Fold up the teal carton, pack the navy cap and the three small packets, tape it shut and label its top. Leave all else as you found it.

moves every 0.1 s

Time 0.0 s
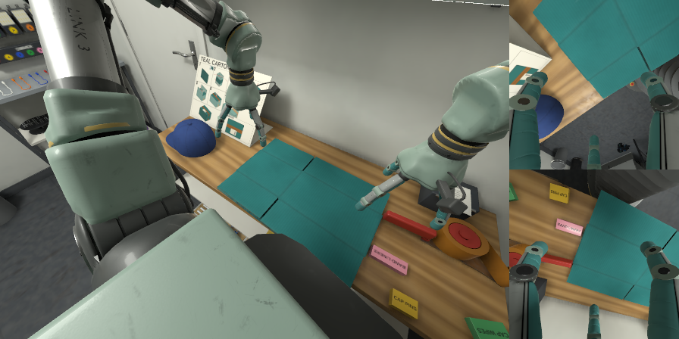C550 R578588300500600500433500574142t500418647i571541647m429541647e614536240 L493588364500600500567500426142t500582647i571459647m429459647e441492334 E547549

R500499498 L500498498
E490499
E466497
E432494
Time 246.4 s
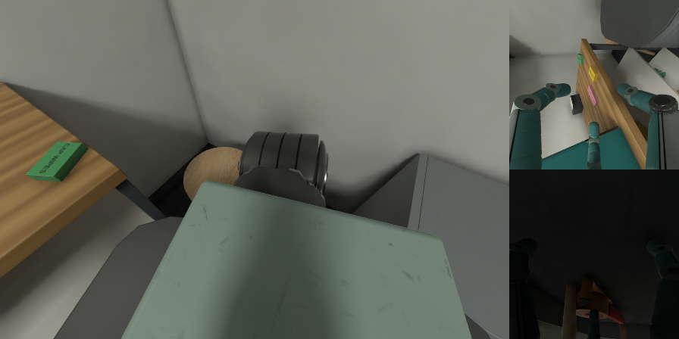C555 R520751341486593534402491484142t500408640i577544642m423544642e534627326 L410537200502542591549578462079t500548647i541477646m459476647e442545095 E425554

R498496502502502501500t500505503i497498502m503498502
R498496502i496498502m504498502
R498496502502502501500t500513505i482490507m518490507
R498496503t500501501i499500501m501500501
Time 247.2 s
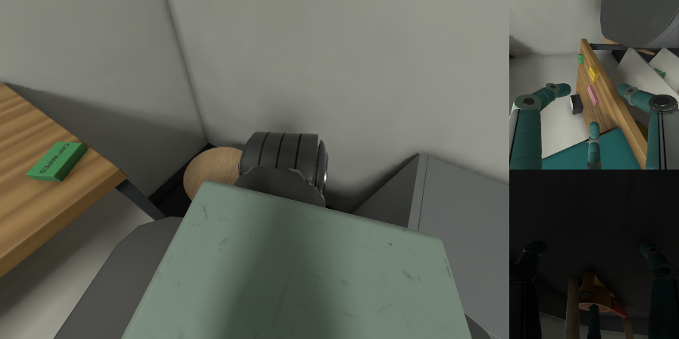C555 R518749343486591539401490488142t500417646i569540647m431540647e535626326 L410537200502542591549578462079t500548647i541477646m459476647e442545095 E425554

R498499504503502501500t500514504i483490504m517490504
R498499504503502501500t500502500i499499500m501499500
R498499504503502501500t500501498i499500498m500500498
R498499504502502501500t500499498
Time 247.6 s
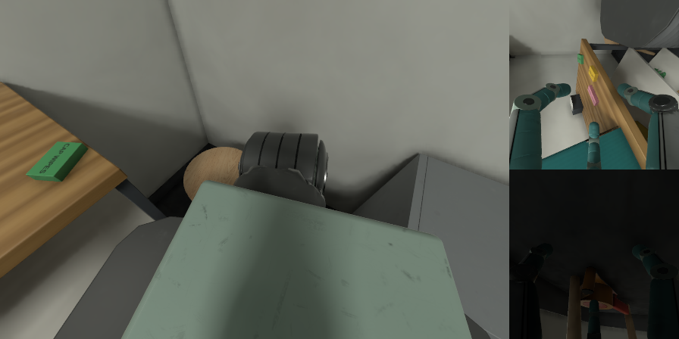C555 R518749344486590542401489490131t500424647i563536648m437536648e535627325 L410537200502542591549578462079t500548647i541477646m459476647e442545095 E425554

R498499504502502501500t500503499i499499499m501499499
R498499504503502501500t500505501i497498501m503498501
R497499504503502502500t500515502i481489502m519489502
R497499504503502502500t500502500i499499500m501499500
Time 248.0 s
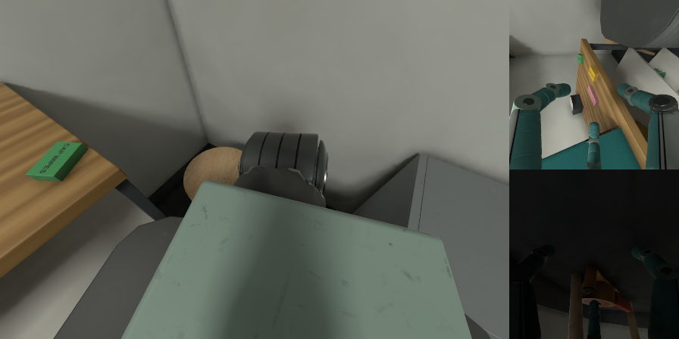C555 R517749345486589544401488491125t500429647i560535647m439535647e535628324 L410537200502542591549578462079t500548647i541477646m459476647e442545095 E425554

R498499504t500500499i500500499m500500499
R498499504502502501500t500498498m496502498
R498499505503502501500t500502499i499500499m501500499
R498499504503502501500t500504500i500500499m501500500
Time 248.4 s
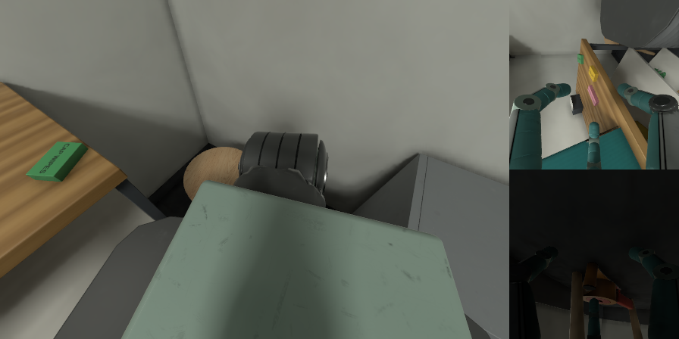C555 R516749347485587546401487493116t500433647i556533647m443532647e534628323 L410537200502542591549578462079t500548647i541477646m459476647e442545095 E425554

R498499504503502501500t500514501i484491501m516491501
R498499504502502501500t500503500i499499500m501499500
R497499504502502501500t500501499i498499499m502499499
R497499504502502501500t500499500i502501499m498501499
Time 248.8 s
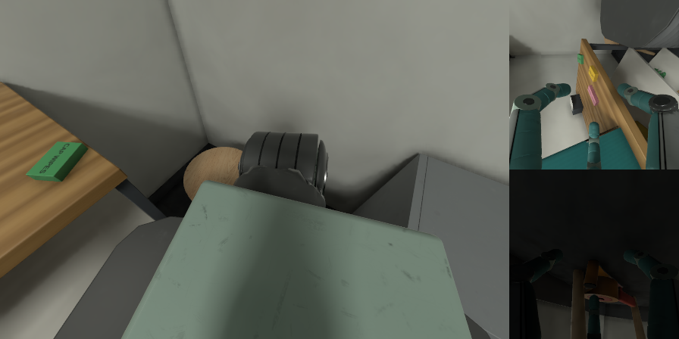C555 R516749348486586550401486495102t500440647i551529647m449529647e534629322 L410537200502542591549578462079t500548647i541477646m459476647e442545095 E425554

R497499504503502502500t500502500i497498499m502499499
R498499505503502502500t500504500m503498500
R498499506503503502500t500505500i496498500m504498500
R497499506503503501500t500504500
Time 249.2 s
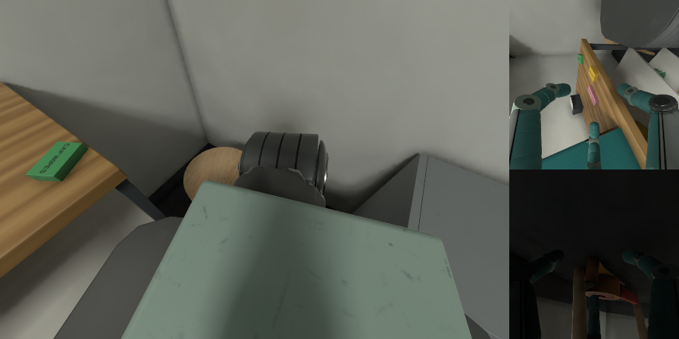C555 R515749350485584552401485497097t500443647i548528646m451528647e533630321 L410537200502542591549578462079t500548647i541477646m459476647e442545095 E425554

R497499506503503501500t500503500i496498500m504498500
R497499506503502501500t500502500m503498500
R497499506503502502500t500502500i496497500m504497500
R497499506503502502500t500503500i497498500m504498500
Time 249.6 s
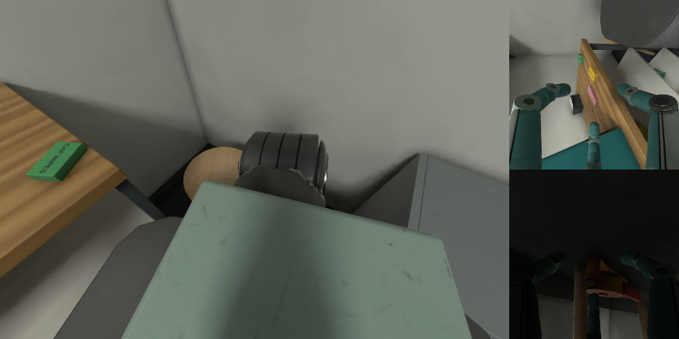C555 R514749352486582555401484499088t500447647i544526646m455526647e532631320 L410537200502542591549578462079t500548647i541477646m459476647e442545095 E425554

R497499506503503502500t500504500i496497500m504498500
R496499506503503501500t500505500i496498500m504498500
R497499506504503501500t500505500i496498500m504497500
R497499506504503501500t500505500i496498500m504498500
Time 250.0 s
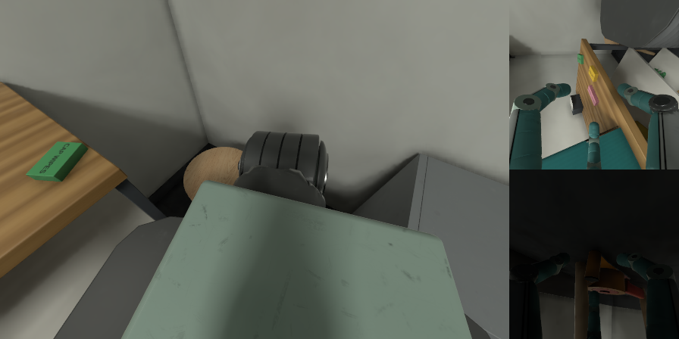C555 R513748354486580559402482501077t500452647i540523646m461523647e530632318 L410537200502542591549578462079t500548647i541477646m459476647e442545095 E425554

R497499506t500505500i496498500m504497500
R497499506503502501500t500505500i496498500m504498500
R497499506503502502500t500505500i496498500m504498500
R497500505503502502500i498499500m502499500
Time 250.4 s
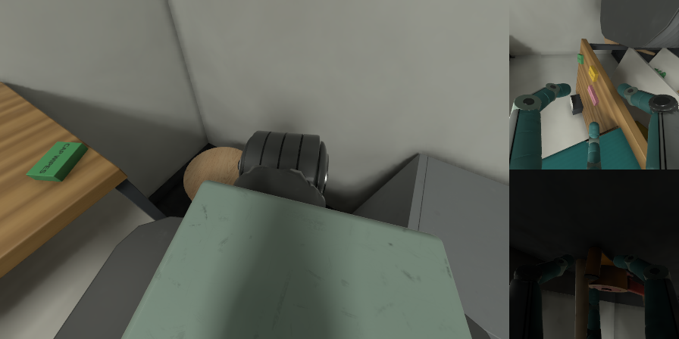C555 R512748356487577562402481503066t500459647i535520647m465520647e529633317 L410537200502542591549578462079t500548647i541477646m459476647e442545095 E425554

R498500506503502502500t500512497i485491496m515491496
R498500506502502501500t500503500i498499500m502498500
R498500507502502501500t500502500i498499500m503498500
R498500506502502501500t500509498i491494497m510495497
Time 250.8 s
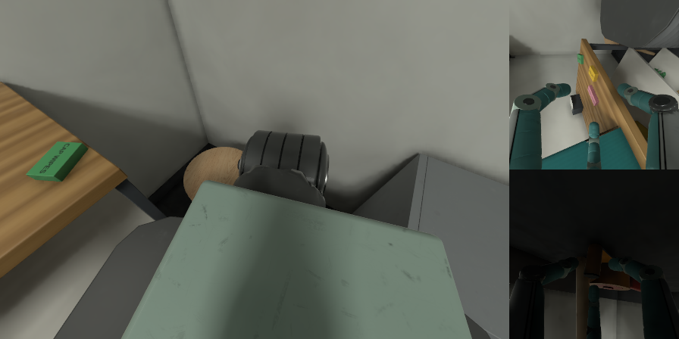C555 R511748358487576564402479505051t500465646i528517645m472516646e526634315 L410537200502542591549578462079t500548647i541477646m459476647e442545095 E425554

R499500505502502501500t500501501i500500501m499501501
Rt500499501m497502501
hold
hold
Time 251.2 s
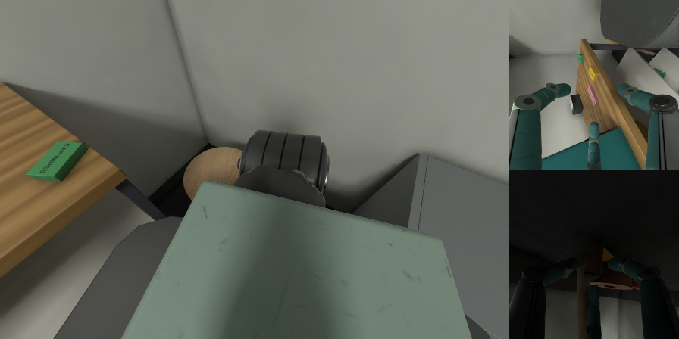C555 R511748359488574566403479506050t500467646i528516647m472516646e524635313 L410537200502542591549578462079t500548647i541477646m459476647e442545095 E425554

hold
Ri499500500
R499500502t500504499i494497498m505497499
R498501504t500501500i499499500m501499500
R497502506t500506499i492495498m508495498
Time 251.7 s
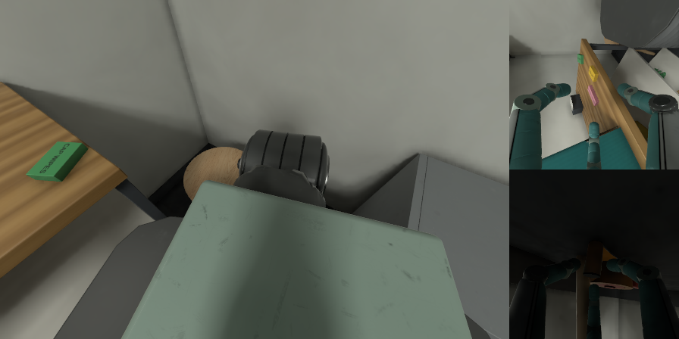C555 R511749360488574566403478506045t500469646i526515646m474515646e524635313 L410537200502542591549578462079t500548647i541477646m459476647e442545095 E425554

R498502507t500501501i500500501m500500501
R498502507t500508498i490494497m510494497
R498501507t500499501i503502501m498501501
R498501505m497502501
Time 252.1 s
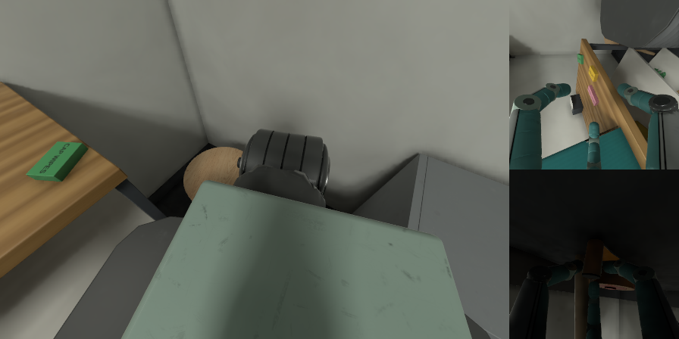C555 R510749362488574566403478506033t500474646i520512645m479512645e520637311 L410537200502542591549578462079t500548647i541477646m459476647e442545095 E425554

Rt500496501
hold
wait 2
Rt500501500m501500500
Rt500504499i495497499m505497499
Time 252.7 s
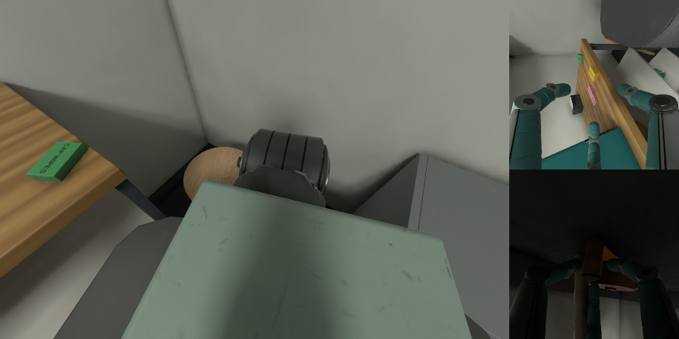C555 R510750363488574566403478506044t500470647i526515646m474515647e518637310 L410537200502542591549578462079t500548647i541477646m459476647e442545095 E425554

Rt500515495i482489492m518489492
Rt500506499i493496498m507496498
Rt500508497i490494496m511494495
R501500499t500493503i509505504m493504503
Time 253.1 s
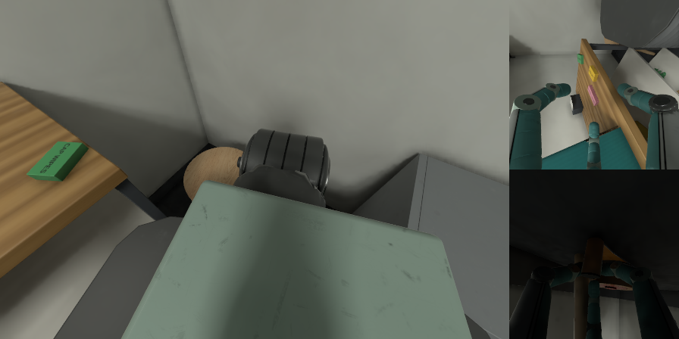C555 R510749363488574566403478506022t500480644i515508643m482510644e518637310 L410537200502542591549578462079t500548647i541477646m459476647e442545095 E425554

Rt500495503i506504504m495503503
Rt500500501i500500501m502499500
Rt500505498i494497498m507496498
Rt500506498i492495497m509495497
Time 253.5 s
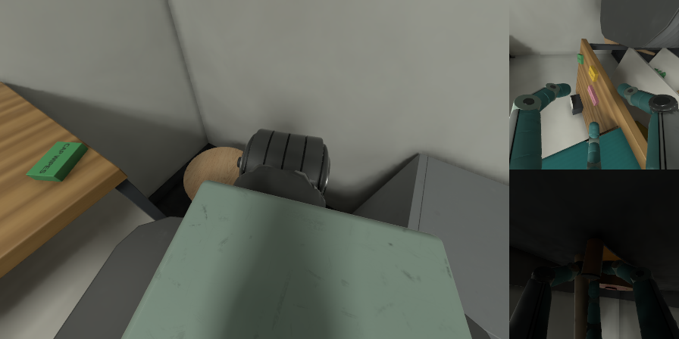C555 R510749363488574566403478506026t500479645i516510645m481511645e519637310 L410537200502542591549578462079t500548647i541477646m459476647e442545095 E425554

Rt500497501i504502502m499501501
Ri507504503m497502502
Rt500497501i504502502m498501501
Rt500505499i494496498m506496498
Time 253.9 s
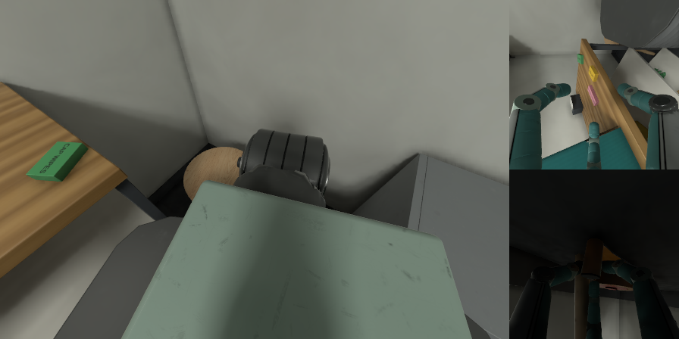C555 R510749363488574566403478506030t500477646i519511646m479512646e519637310 L410537200502542591549578462079t500548647i541477646m459476647e442545095 E425554

Rm507496497
hold
hold
hold
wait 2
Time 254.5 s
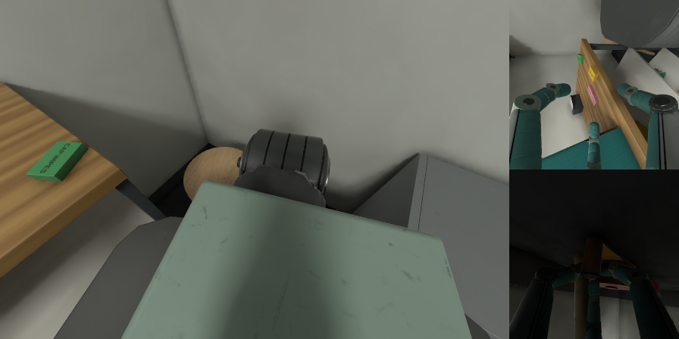C555 R510749363488574566403478506020t500482645i513508644m482510645e519637310 L410537200502542591549578462079t500548647i541477646m459476647e442545095 E425554

hold
hold
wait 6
R500501496500501500500
R500501494
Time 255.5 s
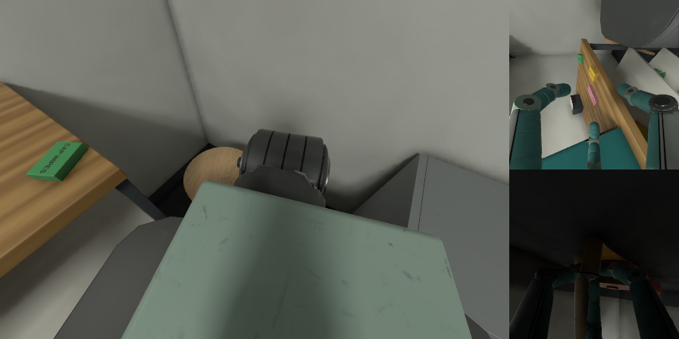C555 R510749363488574566403478506020t500482645i513507644m482510645e519637310 L410537200502542591549578462079t500548647i541477646m459476647e442545095 E425554

R500501492499502500500
R500501491498502500500
R500501490498503500500
R500501489497503500500i498499499m505497499
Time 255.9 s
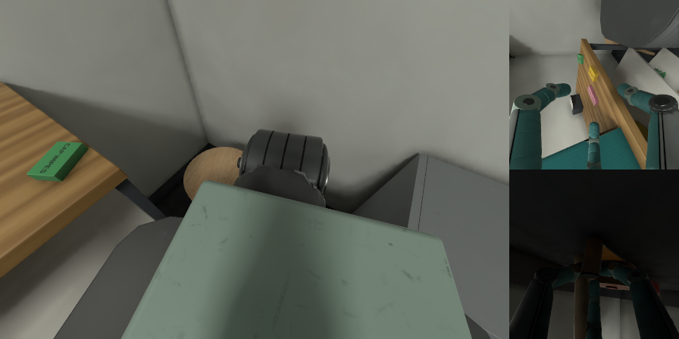C555 R510749361489574566403478508020t500481645i513508644m482510645e520637311 L410537200502542591549578462079t500548647i541477646m459476647e442545095 E425554

R500501489t500503498i497498498m506497498
R500501490496502500500t500504498i497497498m507496497
R500501489496502499500t500505497i497495497m508495496
R500501489496502499500t500506497i496494497m509495496
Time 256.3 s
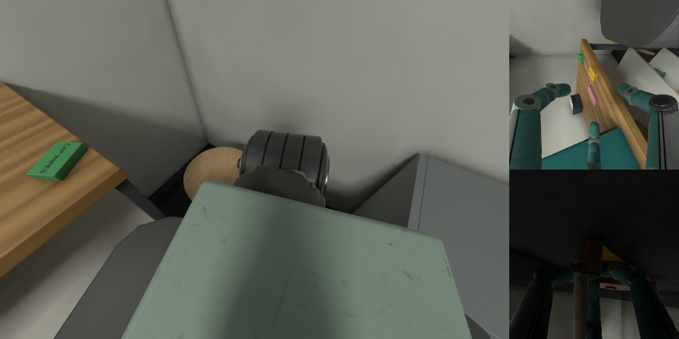C555 R510749359491575565403479510019t500481645i512509644m483510644e523635314 L410537200502542591549578462079t500548647i541477646m459476647e442545095 E425554

R500501488496503499500
R500501488495503500500i495495497m508495497
R500502488495503500500t500501500i500498500m502499500
R500502488495502500500
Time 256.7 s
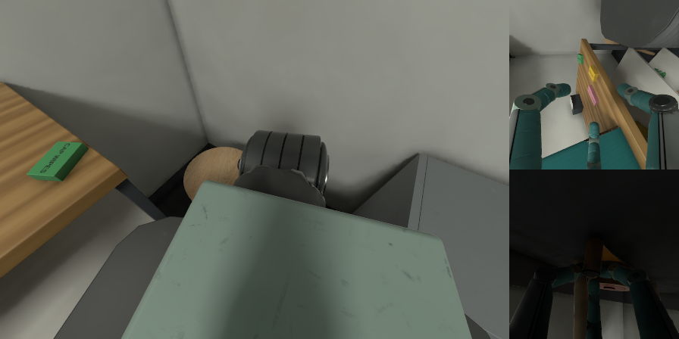C555 R509749357493577563403480513017t500481645i511509644m485508644e526634316 L410537200502542591549578462079t500548647i541477646m459476647e442545095 E425554

R500502488495502500500
R500502488495502500500
R500502489t500504498i498496498m505497498e502498505
R500502488496502500500e501498505
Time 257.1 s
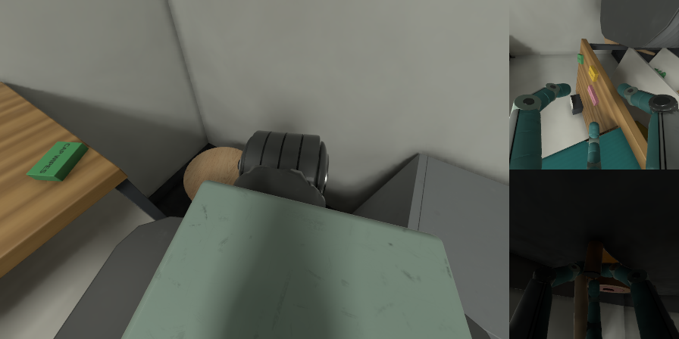C555 R509749354494579560403481516023t500478646i512510645m482510645e528633317 L410537200502542591549578462079t500548647i541477646m459476647e442545095 E425554

R500502488496502500500t500507497i496494497m508495497e501498504
R499502489496502500500t500509497i496493497m508495497e501499502
R499502492
Rt500511495i495493496m512493494
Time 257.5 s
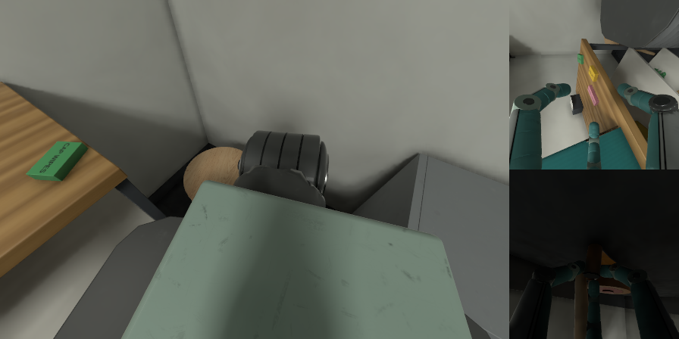C555 R509748352495581559403481518024t500477647i512510644m481511646e528633318 L410536200502542591549578462079t500548647i541477646m459476647e442545095 E425554

Ri494492496m514492493
Rt500512494m515491492
Rt500513494i493491495m516490491
R500500500500500500500i492490494m517489490
hold
Rt500515493i490489493m519488489
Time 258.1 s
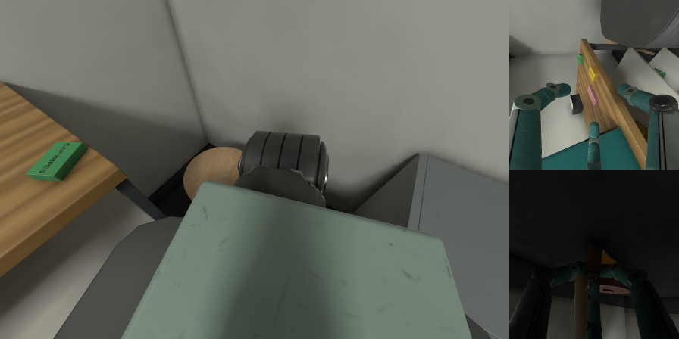C555 R509748352495580559403481517020t500479646i511510644m485508643e528633318 L410536200502542591549578462079t500548647i541477646m459476647e442545095 E425554

Ri489488492
Rt500513495i491488494m507497498
Rt500513494i490486492m503499499
Rt500508497i493492496m502499499
Rt500501499i499498499m500499499
Rt500499500i501500500m499500499
Rt500498500i503501500m498501500
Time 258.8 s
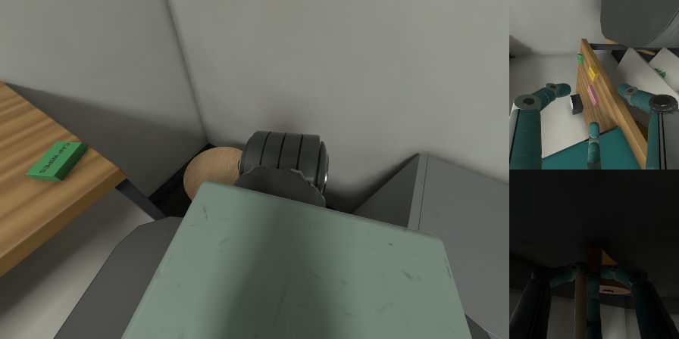C555 R510748352495581559403481518015t500478645i511512644m492504640e529632318 L410536200502542591549578462079t500548647i541477646m459476647e442545095 E425554

Rt500498500m498501500
hold
Rt500496500i506502501m494504502
R501500498499500500500t500495501i509502502m489507505
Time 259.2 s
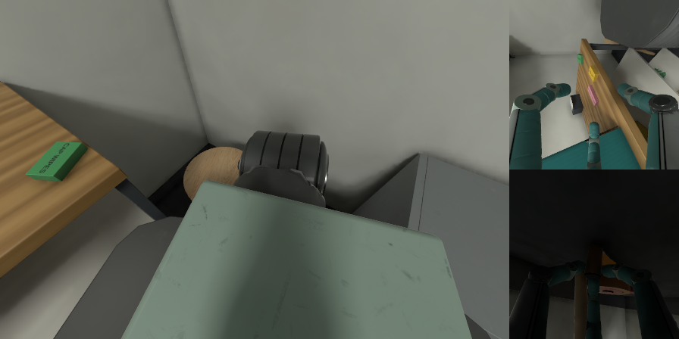C555 R509749352495581559403481518022t500475645i514514644m489506640e528633318 L410536200502542591549578462079t500548647i541477646m459476647e442545095 E425554

R501501498498501501500t500494501i510502502m487508505
R502501500498503505500i508501502m489507504
R502500503498504508500t500496500i507502501m489508503
R502500506498505511500t500497500m490508503
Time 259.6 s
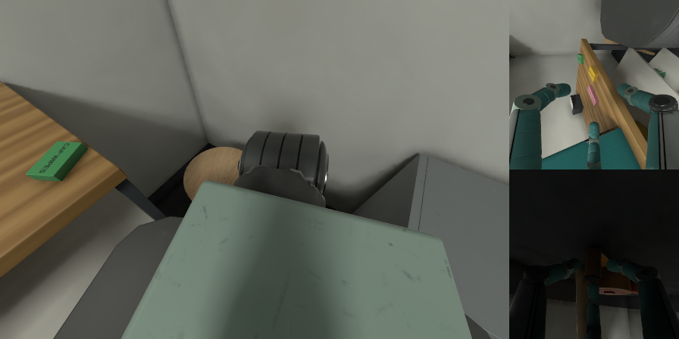C555 R510749351492582557405477521045t500469646i526516646m474514646e529632318 L410536200502542591549578462079t500548647i541477646m459476647e442545095 E425554

R502500507499505510500i503501500m490508503
R502500507i502500500m498501500
R502500507500502504500m502499499
R501500507m503498499
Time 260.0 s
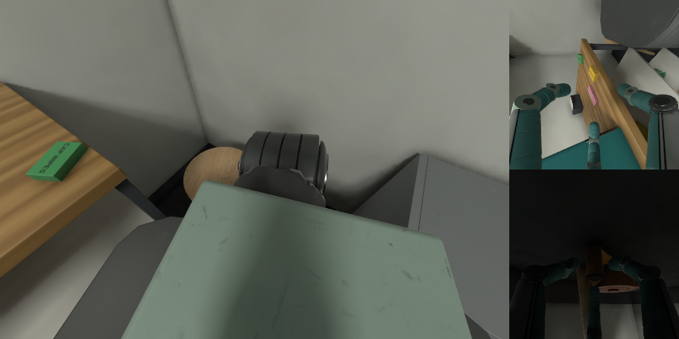C555 R510749354488581557408470525050t500467646i528516647m470518646e530632318 L410536200502542591549578462079t500548647i541477646m459476647e442545095 E425554

R501500508
R501500508
R501500508
R501501507499500500500
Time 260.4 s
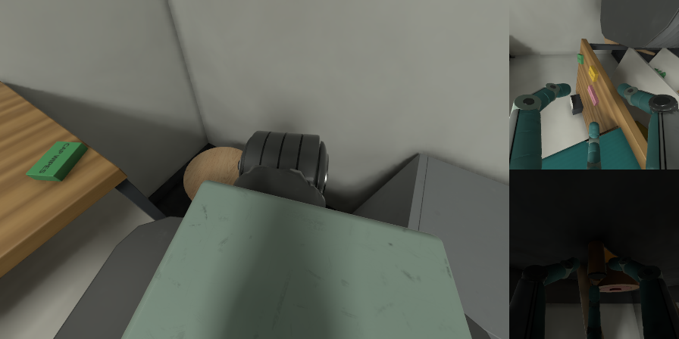C555 R511749356488581557408469525050t500467646i528516647m471517646e529632318 L410536200502542591549578462079t500548647i541477646m459476647e442545095 E425554

R500503505497500500500
R500504502495500499500
R500505501493500499500
R500505500493500499500
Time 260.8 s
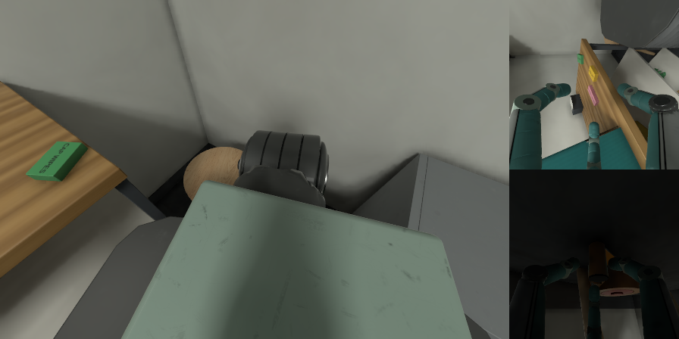C555 R511751357489584553408471526050t500467646i528516647m471517646e528632319 L410536200502542591549578462079t500548647i541477646m459476647e442545095 E425554

R500506500493500499500
R500506500493500499500
R500506500493500499500
R500505499493500499500
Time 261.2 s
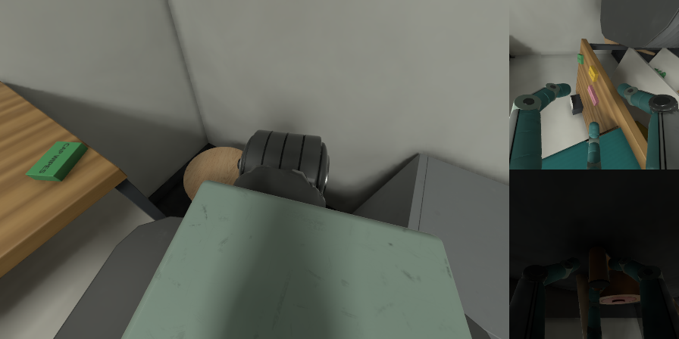C555 R511753357490588546408474528050t500467646i528516647m471517646e526632320 L410536200502542591549578462079t500548647i541477646m459476647e442545095 E425554

R500503500
hold
hold
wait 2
Ri499500500
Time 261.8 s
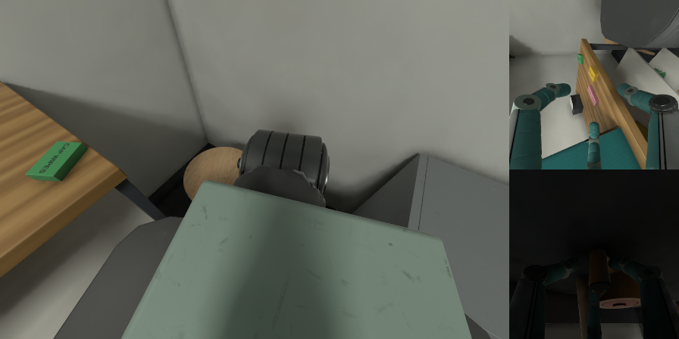C555 R511754356490590543407476529050t500467646i528516647m471517646e525632321 L410536200502542591549578462079t500548647i541477646m459476647e442545095 E425554

Rt500507498i490494497m510494497
R500500500501499500500t500502500i497498500m502498500
Rt500503501i497498501m502498501
Rt500502501i503502501m501500501
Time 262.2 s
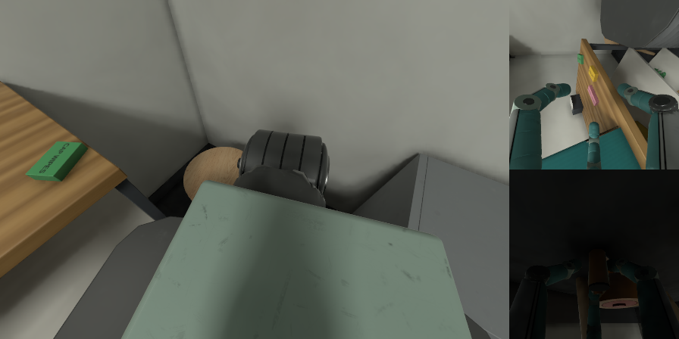C555 R511754357490589544407476528041t500471646i524514647m475514646e524632320 L410536200502542591549578462079t500548647i541477646m459476647e442545095 E425554

R500499500t500505499i492496498m508496498
Rt500518492i476486487m524486488
Rt500503499i496497499m503498499
Rt500508497i489492494m510495495
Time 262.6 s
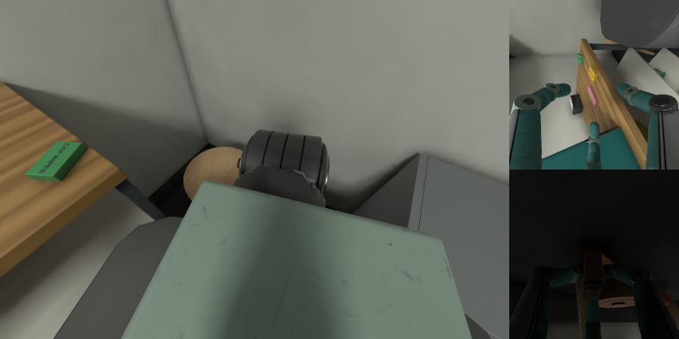C555 R511754357490589544407475528019t500481643i514511643m485506643e524632320 L410536200502542591549578462079t500548647i541477646m459476647e442545095 E425554

Rt500515493i480486486m520491487
Rt500525485i470480474m531485475
R502500498499500500500t500518489i474481477m527488478
Rt500517491i481481483m524490483
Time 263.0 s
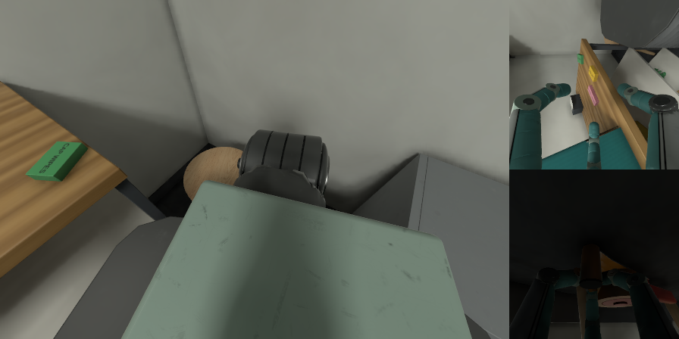C555 R511754357490589544407475528004t500490639i501511638m491501639e524632320 L410536200502542591549578462079t500548647i541477646m459476647e442545095 E425554

Rt500514493i488480488m521492486
Rt500511495i493480492m519493489
Rt500507497i498482495m514496492
Ri499482495m513496492
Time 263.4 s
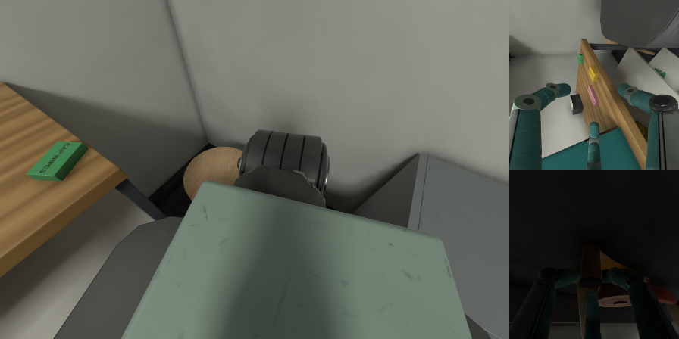C555 R511754357490589544407476529004t500490641i505510642m491501641e525632321 L410537200502542591549578462079t500548647i541477646m459476647e442545095 E425554

Rt500504498i500485496m509498495
Rt500513493i487481486m518493487
Rt500520487i476478475m527488477
Rt500520486i475478474m527488476
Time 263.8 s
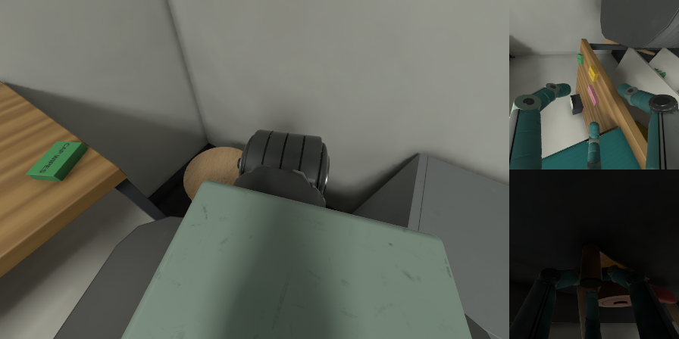C555 R511754357490589544407475529003t500491641i505510641m492501641e525632321 L410537200502542591549578462079t500548647i541477646m459476647e442545095 E425554

Ri476477474
Rt500520486i480475476
Ri481475477
hold
hold
Ri482474477
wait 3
R500500498
R500500496t499520486i483473477
R500500494
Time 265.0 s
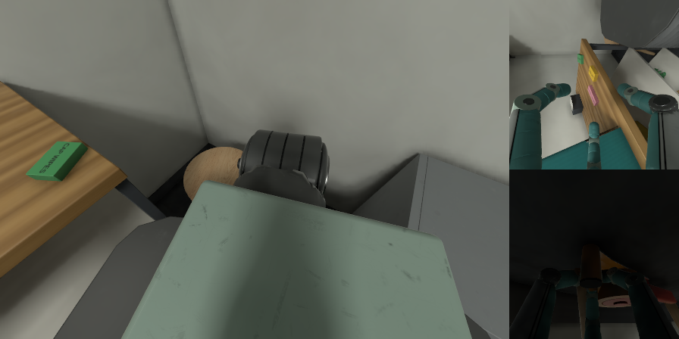C555 R511754356490589544407475528003t500491640i504510641m492501641e525632321 L410536200502542591549578462079t500548647i541477646m459476647e442545095 E425554

R500499492
R501499490
R501499490
R501500491t499521485i484472478m526489477
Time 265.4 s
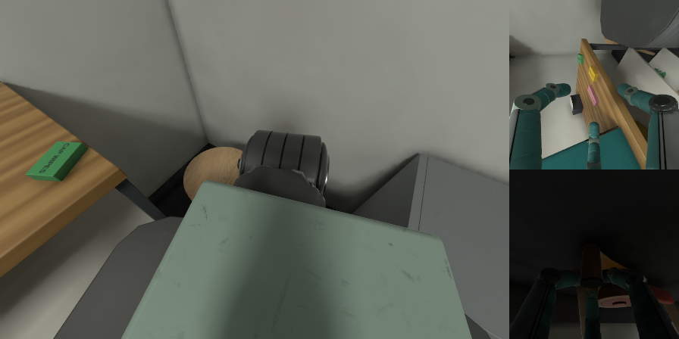C555 R511753354490589543407476529003t500491640i504510641m492500641e526632321 L410536200502542591549578462079t500548647i541477646m459476647e442545095 E425554

R500500491
R500499491
R500499491
R501499491
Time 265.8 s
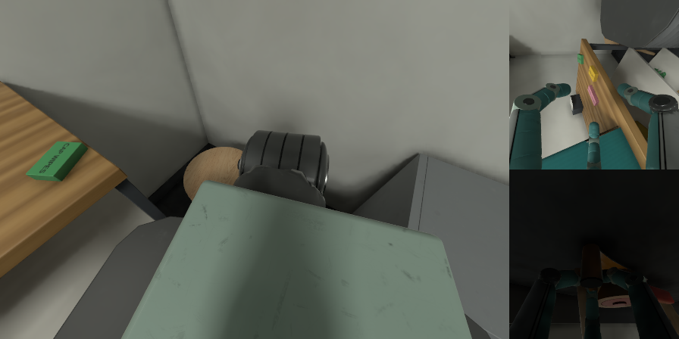C555 R511753352490590543407476529003t500491640i504510641m492500641e528632320 L410536200502542591549578462079t500548647i541477646m459476647e442545095 E425554

R501500491t499520486i485471478m526490478
R501499492
R501499492501499500500
R502500492t499521485i485471478
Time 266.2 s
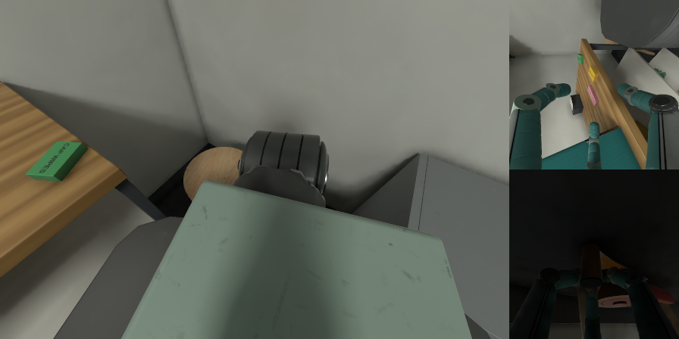C555 R511753349490589543407475529003t500490640i504509641m492500641e529632320 L410536200502542591549578462079t500548647i541477646m459476647e442545095 E425554

R502500492501498500500t499520486
R502500492
R502499491500498500500
R502500491500498500500
